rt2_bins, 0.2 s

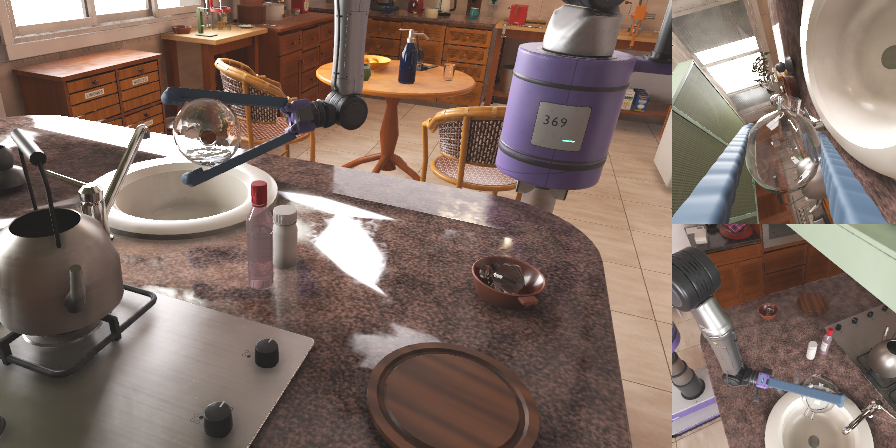R 678 -772 179, 77 -64 -6, 23 36 -90, 149. Camera 1575 -100 551, -84 -29 -46, -35 94 5

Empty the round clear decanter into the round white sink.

0 125 125 128 148 108 125 67
